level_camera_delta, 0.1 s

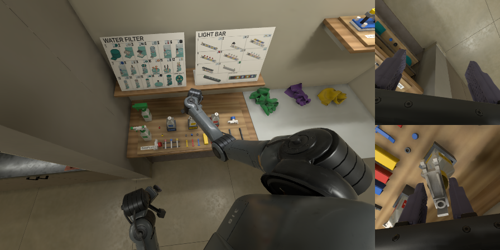R 42 834 483, 0 100 0, -79 0 61, 36. L -173 737 -34, 0 100 0, -64 0 -77, 94. Base. Head -50 65. Camera 1885, 0 90 43, 100 0 0

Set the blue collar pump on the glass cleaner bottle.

R502475500500497500517 L500500500 B500500500
